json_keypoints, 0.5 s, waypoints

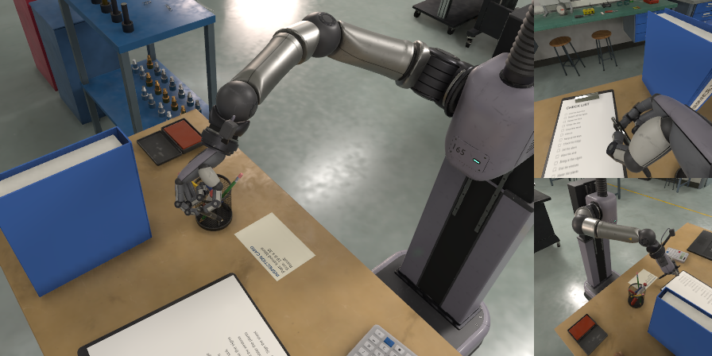R 684 -156 206, 26 70 -67, 75 -58 -31, 1, tips 15 28 90, 16 46 91, 5 37 54, -8 35 48. Camera 944 318 844, -45 -54 -71, -79 62 3
{"arm": {"points": [652.8, -240.2, 286.4, 676.0, -150.2, 209.8, 692.0, -162.5, 203.1], "thumb": [14.8, 27.8, 89.7], "index": [15.6, 46.4, 91.1], "middle": [5.4, 37.0, 53.9], "ring": [-8.4, 35.1, 48.3]}}

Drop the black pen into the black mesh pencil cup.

{"arm": {"points": [624.5, -340.8, 308.4, 657.8, -232.7, 267.1, 675.5, -241.3, 263.6], "thumb": [14.7, 30.5, 88.8], "index": [15.9, 43.0, 89.3], "middle": [5.4, 37.1, 53.8], "ring": [-8.4, 35.2, 48.2]}}
